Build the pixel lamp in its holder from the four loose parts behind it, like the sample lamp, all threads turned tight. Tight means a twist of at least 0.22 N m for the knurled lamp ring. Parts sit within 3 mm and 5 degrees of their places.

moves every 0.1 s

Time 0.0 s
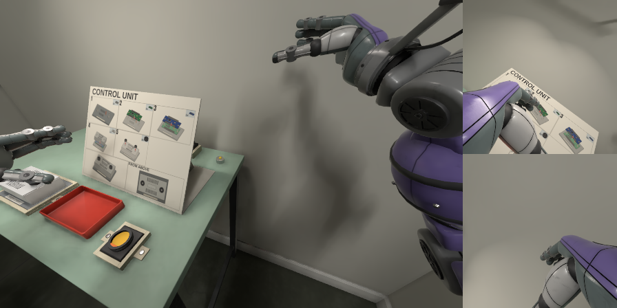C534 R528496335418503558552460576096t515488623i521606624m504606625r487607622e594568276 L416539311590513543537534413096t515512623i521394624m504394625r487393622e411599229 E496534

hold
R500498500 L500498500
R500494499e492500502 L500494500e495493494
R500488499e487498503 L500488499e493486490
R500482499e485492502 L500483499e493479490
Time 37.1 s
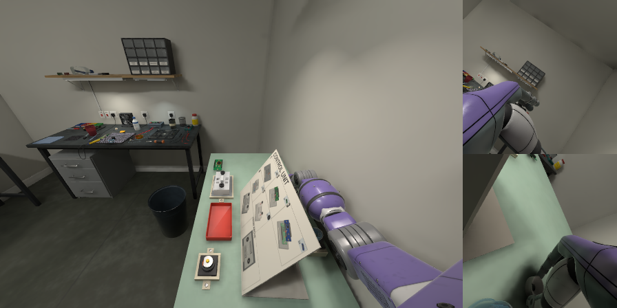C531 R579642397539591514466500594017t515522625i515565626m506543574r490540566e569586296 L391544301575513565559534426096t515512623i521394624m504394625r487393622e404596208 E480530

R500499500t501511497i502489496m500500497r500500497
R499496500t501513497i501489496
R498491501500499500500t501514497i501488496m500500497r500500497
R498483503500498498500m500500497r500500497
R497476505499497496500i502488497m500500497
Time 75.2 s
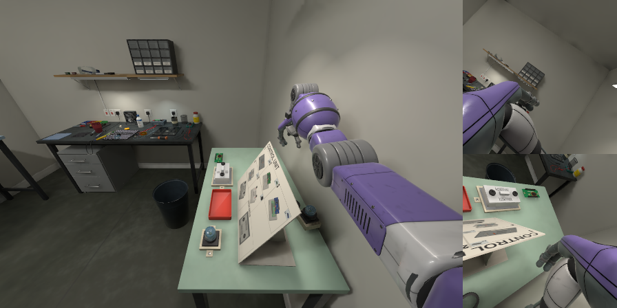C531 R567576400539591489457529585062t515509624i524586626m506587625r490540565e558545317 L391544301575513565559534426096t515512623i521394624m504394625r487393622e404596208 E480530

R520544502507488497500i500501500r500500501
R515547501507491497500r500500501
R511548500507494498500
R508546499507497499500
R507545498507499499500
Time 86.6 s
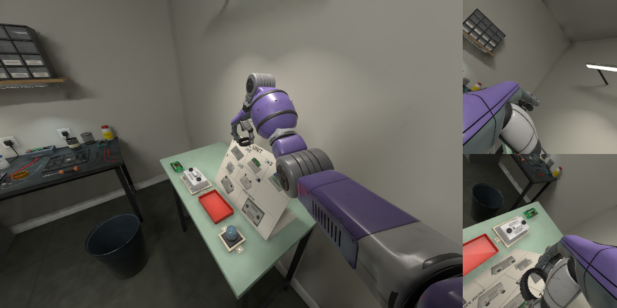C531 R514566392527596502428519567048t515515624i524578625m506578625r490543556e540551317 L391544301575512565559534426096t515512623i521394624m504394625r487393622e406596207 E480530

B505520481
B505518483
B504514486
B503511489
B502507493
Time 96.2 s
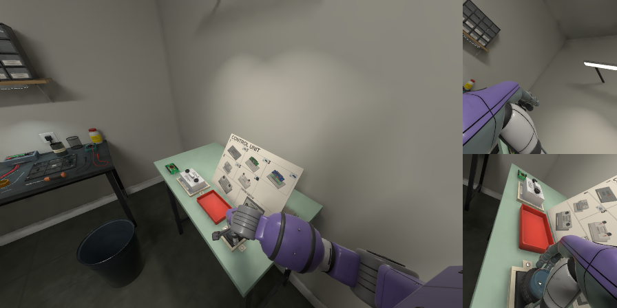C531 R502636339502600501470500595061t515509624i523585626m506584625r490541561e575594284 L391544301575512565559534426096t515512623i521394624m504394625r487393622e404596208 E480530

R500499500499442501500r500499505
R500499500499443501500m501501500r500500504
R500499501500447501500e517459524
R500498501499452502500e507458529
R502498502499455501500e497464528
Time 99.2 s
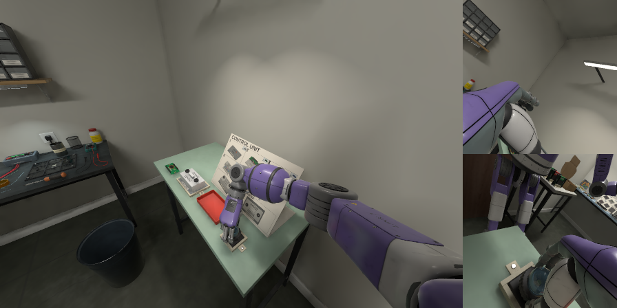C531 R502636339501600501448501415048t515515624i523579625m506578625r490540563e556570310 L391544301575512565559534426096t515512623i521394624m504394625r487393622e404596208 E480530

R500501500500555501500
R500501500500556501500m500493499r500500497
R500501500500556501500r500501497e550499480
R500501500500555501500
R500501499500551501500r500501497
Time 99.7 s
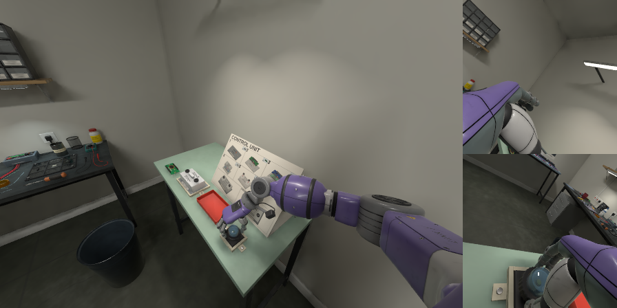C531 R502636339501600500400501497048t515515624i524579626m506578625r490541558e581570301 L391544301575512565559534426096t515512623i521394624m504394625r487393622e404596208 E480530

R499501499500547501500e524504482
R498501499500545501500e513521478
R498501499500546500500r500501499e503537471
R499501499501548500500e494542471
R499501500501553500500
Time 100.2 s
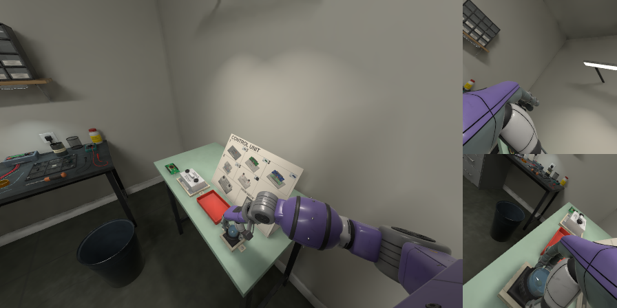C531 R502636339500600499430500572048t514515624i523578626m506578625r490543556e587581289 L391544301575513565559534426096t515512623i521394624m504394625r487393622e404596208 E480530

R499501500501555500500
R499501501501557500500
R499501501501556499500
R499501501500556499500
R499501501500557499500e440521497
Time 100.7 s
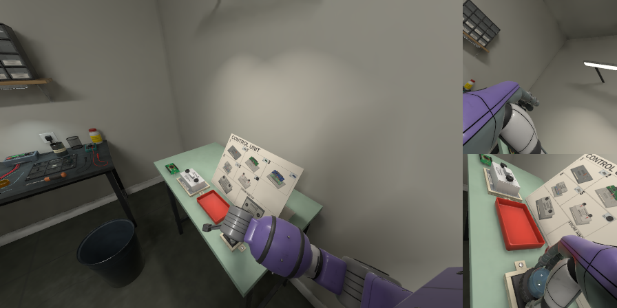C531 R502636339498600500523501597048t513514624i523577626m506577625r490543556e568599282 L391544301575513565559534427096t515512623i521394624m504394625r487393622e404596208 E480530

R499501501500557499500
R499500500500549498500t505516498m500495499
R499500500500530498500
hold
hold
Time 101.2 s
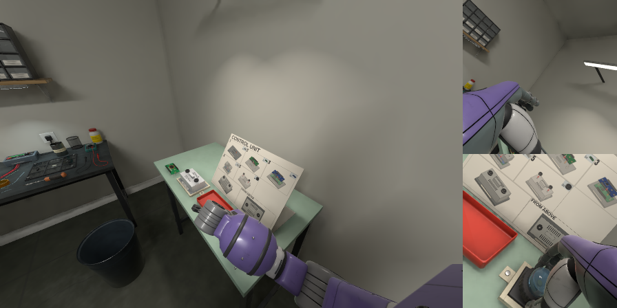C531 R502636339500600500571500570048t514514624i523578626m506577625r490543556e548603282 L391544301575513565559534426096t515512623i521394624m504394625r487393622e404596208 E480530

hold
Rt503511499i500496499m500496499
R499501501500498500500t500503500i500499500m500499500
R499501501500495500500t500499500i500501500m500501500
R499500501499490500500t500499500i500502500m500502500
R499500501499473499500t500498500i500502500m500502500e528496503
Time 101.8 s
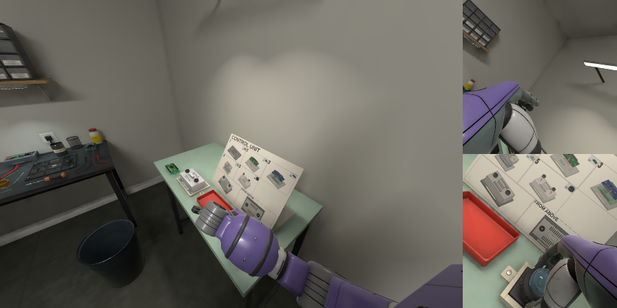C531 R502636339499600500566500575052t514512624i523579626m506579625r490543556e549603282 L391544301575512565559534426096t515512623i521394624m504394625r487393622e404596208 E480530

R500501500500455499500t500498500i500503500m500503500
R501501499500444500500t500495500i500506500m500505500r500499502
R501500499500443500500t501496500i500505500r500499505e560478505
R500499499500442500500t501498500i500503500r500497506
R500500499499442500500t501500500r500498506
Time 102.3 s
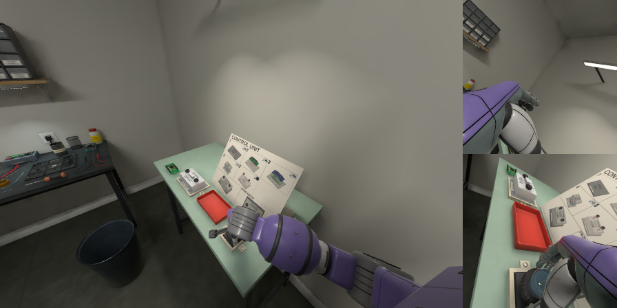C531 R502636339501600501481500598062t515508624i523585626m506584625r490541560e576594284 L391544301575512565559534426096t515512623i521394624m504394625r487393622e404596208 E480530

R500500499499442501500r500499505
R500499500499444501500t500501500e527461518
R500499500499448501500e516457526
R501499501499452501500r500500501e506457529
R502500502499455501500e496468526
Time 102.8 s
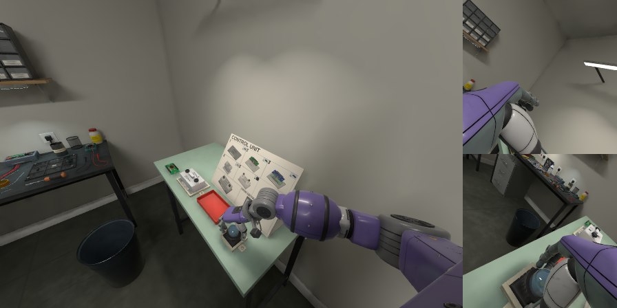C531 R502637338501600500408501539061t515509624i523585626m506585625r490540565e588574294 L391544301575513565559534426096t515512623i521394624m504394625r487393622e404596208 E480530

R502498503500456501500
R500499501500455501500
R499499500499451501500
R499499500499446500500
R499499500499444500500
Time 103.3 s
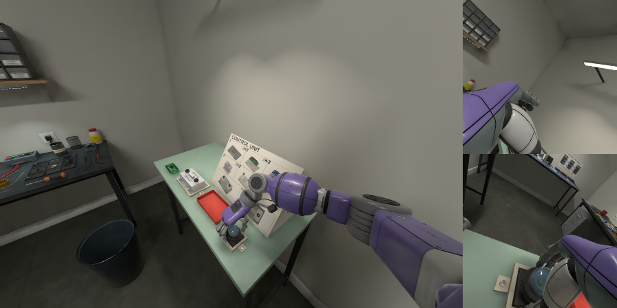C531 R503636339500600501410500456061t515509624i523585626m506585625r490540566e575572304 L391543301575513565559534426096t515512623i521394624m504394625r487393622e404596208 E480530

R499499500500443500500e444493521
R499499500500442499500
R499499500500442499500
R500500499500443498500
R500499500500445499500
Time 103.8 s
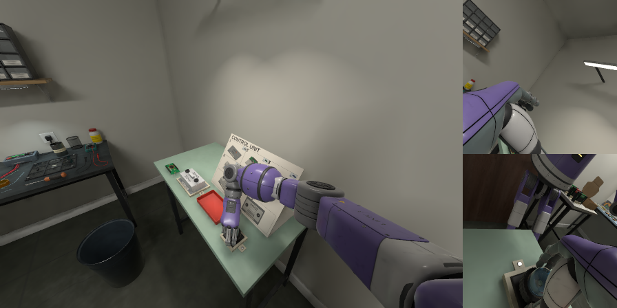C531 R502636339499600500491500400061t515509624i523585626m506585625r490540566e547568312 L391544301575513565559534426096t515512623i521394624m504394625r487393622e404596208 E480530

R500498501500463498500
hold
hold
hold
R500500500t500502500i500499500m501498500
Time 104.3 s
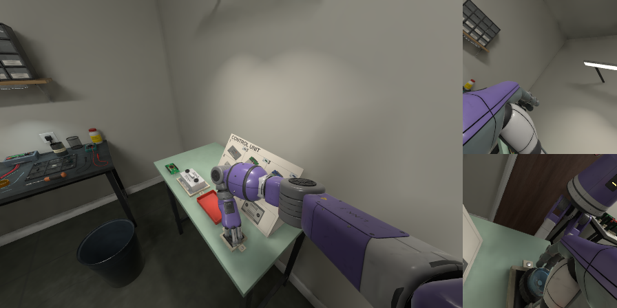C531 R502636339500600500523500403061t515509624i523585626m506585625r490540566e539567312 L391544301575513565559534426096t515512623i521394624m504394625r487393622e404596208 E480530

R500500500500502500500t500505500i500496500m501495500
R500500500500503500500m500495500
R500500500500505500500t500505500i500496500m500495500
R500501500500511500500t500504500i500496500m500495500
R500501500500519500500t500504500i500495500m500500501e515500501
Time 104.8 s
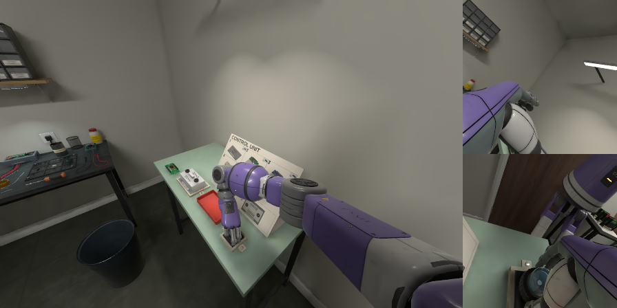C531 R502636339500600500514500401051t515514624i523580626m507580625r490540566e541567312 L391544301575512565559534426096t515512623i521394624m504394625r487393622e404596208 E480530

R500501500500533500500t500499500i500495500m500501500
R501501500500546500500t501505499i500499499m500498499
R501501500500554501500t502511499i500496499m500494498r500501498
R500500500500556501500t502516498i499495499m500492498r500500497e557508487
R500500500500556501500i499494500
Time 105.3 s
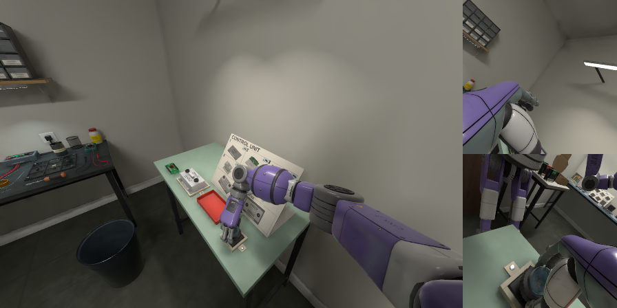C531 R502636339501600500440501420049t514515624i524579625m507579625r490541564e561571309 L391543301575513565559534426096t515512623i521394624m504394625r487393622e404596208 E480530

R500500500500556501500t502515498i499492499m499492499r500500497
R500500500500557501500r500500497
R500500500500556501500t502515498e544495480
R500500500500551501500m500493499r500500497
R500501499500546501500e524503483
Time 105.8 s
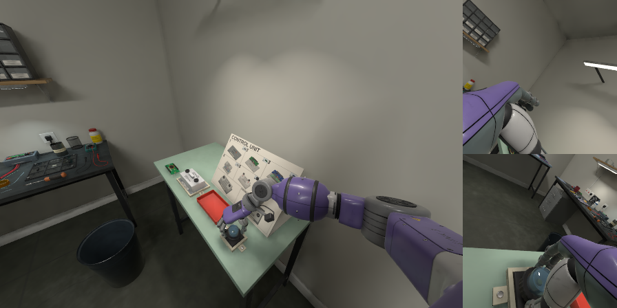C531 R502636339501600500400501506048t515515624i524578625m506578625r490540560e584570300 L391544301575512565559534427096t515512623i521394624m504394625r487393622e404596208 E480530

R499501499500545501500e515521477
R498500499501545501500r500501498e504537471
R499500500501548500500e493542470
R500500500501553500500
R500500500501556500500t503515498r500501499
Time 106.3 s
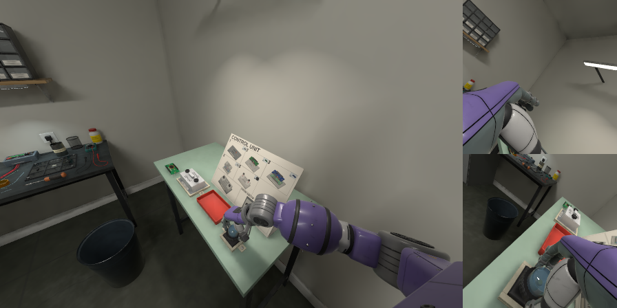C531 R502636339500600499438501578048t514515624i524578625m506578625r490541557e585586287 L391544301575513565559534427096t515512623i521394624m504394625r487393622e404596208 E480530

R499500501501556500500
R499500501500556500500
R499500501500556499500i499494500r500501499
R499500501500556499500e441521497
R499500500500557499500
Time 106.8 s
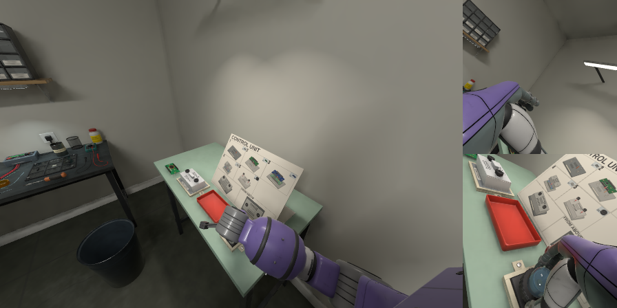C531 R502636339499600499532501595048t514514624i523577625m506577625r490543556e562601281 L391544301575513565559534426096t515512623i521394624m504394625r487393622e404596208 E480530

R500500500500550498500
R499500500500530498500
R499500500
hold
hold
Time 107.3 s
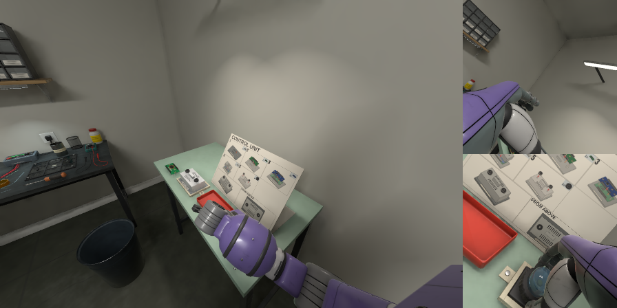C531 R503636339500600500571500570048t514514624i523578626m506577625r490543556e547603281 L391544301575513565559534426096t515512623i521394624m504394625r487393622e404596208 E480530

Rt502511499i500496499m500496499
R499500500500498500500t500503500i500499500m500499500
R499500500500495500500t500499500i500501500m500501500
R499500500500490500500t500498500i500501500m500501500
R500501501500473500500t500498500i500502500m500502500e530496503
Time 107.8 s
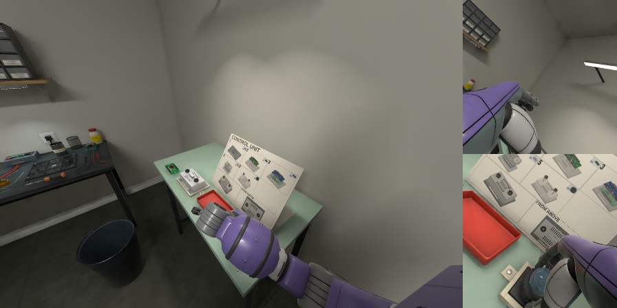C531 R502636339500600500563500578052t514512624i523579626m506579625r490543556e549603281 L391544301575513565559534426096t515512623i521394624m504394625r487393622e404596208 E480530

R500501500500455500500t500498500i500503500m500502500
R501500500499445500500t500495500i500506500m500506500r500499502
R501499499499443500500t501496500r500498506e559477505
R501500499500443500500t501498500i500503500r500497507
R500500499500443501500r500498506
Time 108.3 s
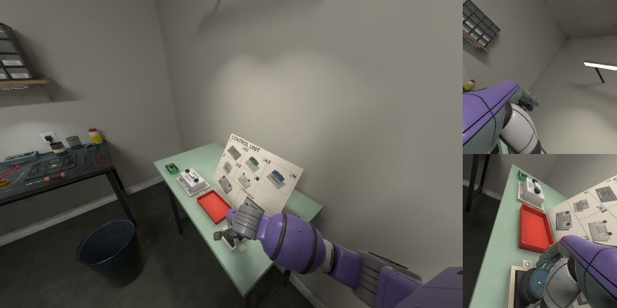C531 R502637339501600500471500596062t515508624i523585626m506585625r490540562e576595283 L391544301575512565559534426096t515512623i521394624m504394625r487393622e404596208 E480530

R500500499499443501500t500501500r500500505
R500499500499442501500r500500503e528460521
R500499501499447501500t500501500e517457527
R501499502499453501500r500500501e506457530
R502499502500455501500e496467526
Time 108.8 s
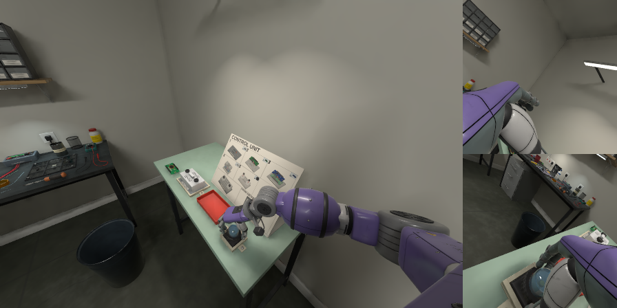C531 R502636338501600500405501532061t515509624i523585626m506585625r490540566e588575294 L391544301575513565559534426096t515512623i521394624m504394625r487393622e404596208 E480530

R502499502500456501500m501500500
R500499501499455501500
R499499500499451501500
R499499500499446500500
R499499500499444500500
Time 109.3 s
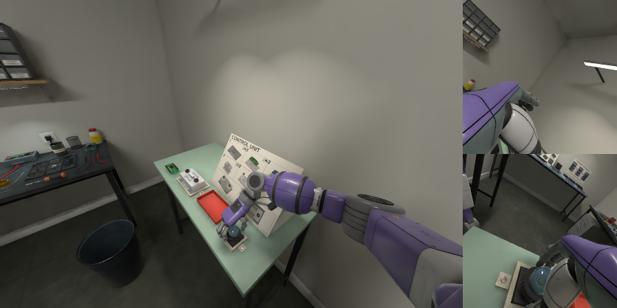C531 R503636339500600501415500448061t515509624i523585626m507585625r490540566e575572303 L391544301575513565559534426096t515512623i521394624m504394625r487393622e404596208 E480530

R499499500499442500500
R499499500500442499500e441490519
R499499500500443499500
R500499500500443499500
R500499499500444498500
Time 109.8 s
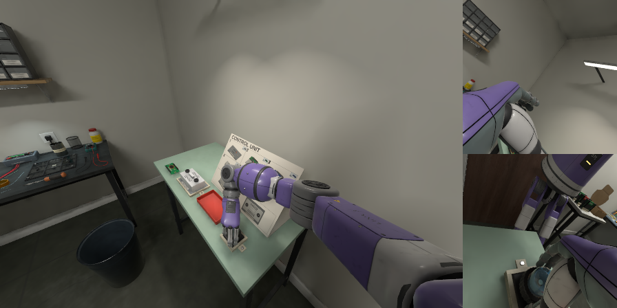C531 R502636339498600500500500400061t515509624i523585626m507585625r490540566e547568312 L391544301575513565559534426096t515512623i521394624m504394625r487393622e404596208 E480530

R501499500501464498500
R500499501501484498500
hold
hold
R500500500500501500500t500502500i500498500m500498500
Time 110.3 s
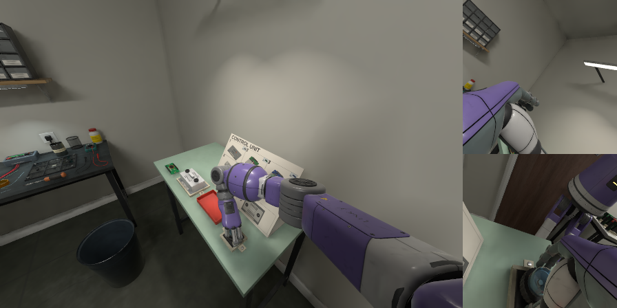C531 R502636339500600500523500403061t515509624i523585626m507585625r490540566e540567312 L391544301575513565559534426096t515512623i521394624m504394625r487393622e404596208 E480530

R500500500500502500500t500505500i500496500m500495500
R501500500500504500500t500505500i500496500
R501500500500506500500t500505500i500495500m500495500
R500500500500510500500t500504500i500495500m500495500
R499500500500518500500t500499500i500495500m500499500e511500501
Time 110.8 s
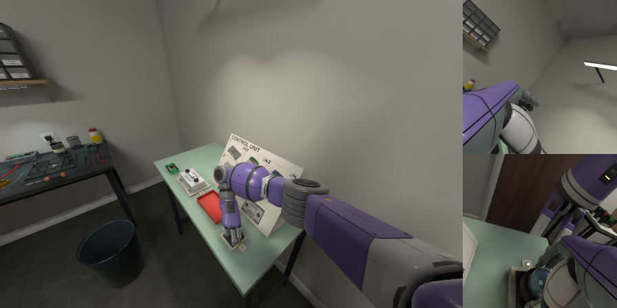C531 R502636339500600500511500401051t514513624i524579626m507580626r490540566e541568312 L391544301575512565559534426096t515512623i521394624m504394625r487393622e404596208 E480530

R499501500500533500500t501502500i500499500m500499500
R500501500500547500500t501508499i500497499m499497499r500500498
R500501500500554501500t501514498i499494499m499493498r500500497
R501500500500555501500t501514498i499493499m500493498e556507487
R501500500500555501500t501514498i499491499m500492498r500500497
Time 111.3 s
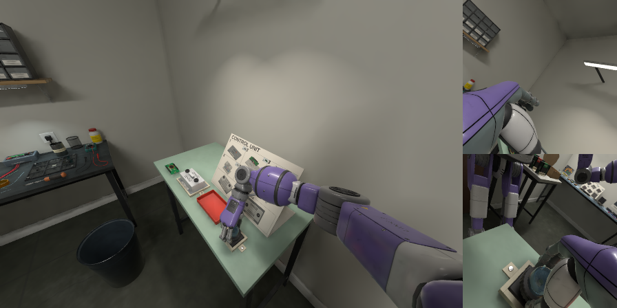C531 R502637339501600501432501426048t514515624i524579625m506579625r490540563e561571309 L391544301575512565559534426096t515512623i521394624m504394625r487393622e404596208 E480530

R500500500500556501500r500500497
R500500501500557501500
R501500501500556501500t502514498r500500497e544496481
R501500500500552501500
R500500499500548501500e525504482
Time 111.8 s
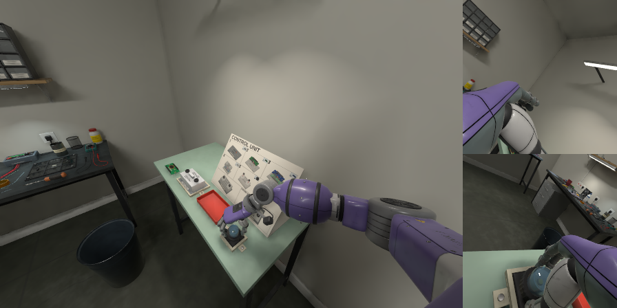C531 R503637339501600499401501514048t515515624i524578625m506578625r490540559e584571299 L391544301575512565559534426096t515512623i521394624m504394625r487393622e404596208 E480530

R499500499501546501500r500501498e514522476
R498500500501547501500e503538469
R499500500501549500500e492542470
R500500501501552500500t502515498m500493499r500501498
R500500501501556500500
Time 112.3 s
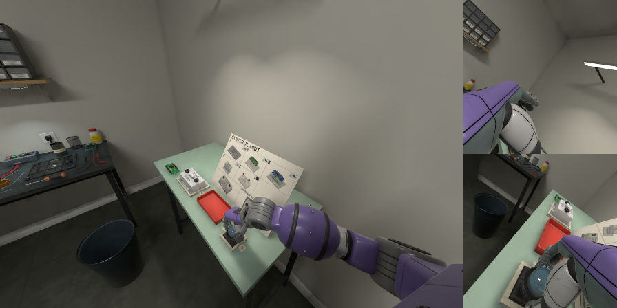C531 R502637339499600499448501586048t514514624i524578625m506578625r490542556e585587286 L391544301575513565559534426096t515512623i521394624m504394625r487393622e404596208 E480530

R500500501501556499500
R500500501501556499500
R500500501501556499500
R500500500501555499500e442520497
R500500500500555499500
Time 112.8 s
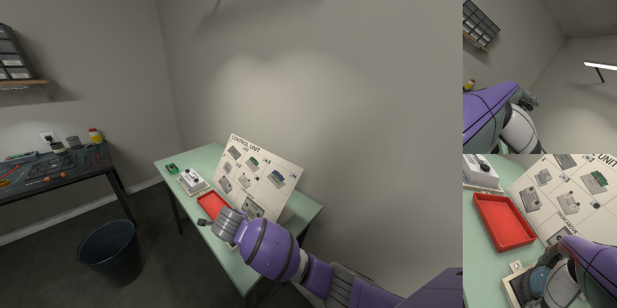C531 R503637339499600500543501590048t514514624i524577625m506577625r490542556e561602281 L391544301575513565559534426096t515512623i521394624m504394625r487393622e404596208 E480530

R499500500500548498500
R499499500500527498500
R500499500500509499500
R500500500
hold
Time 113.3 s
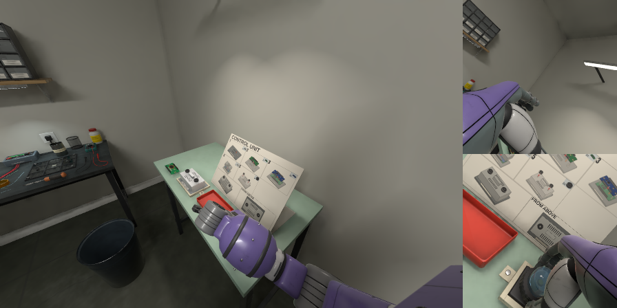C531 R503637339499600500571500570048t514514624i524577625m506577625r490542556e547604280 L391543301575513565559534426096t515512623i521394624m504394625r487393622e404596208 E480530

Rt502510499i499496499m500496499r500501500
R500500500500499500500t500502500i500499500m500499500r500501500
R500500501500497500500t500499500i500501500m500501500r500499500
R500500501500495500500t500498500i500501500m500501500r500499500
R500500500500486500500t500498500i500502500m500502500
